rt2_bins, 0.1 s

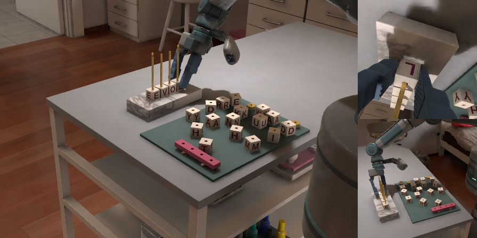R 721 -19 58, -6 49 -87, -99 -13 0, 30. Base. Camera -387 827 679, 70 -53 -47, -59 -81 2

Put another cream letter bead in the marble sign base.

0 128 128 128 129 127 128 154 128 128 128
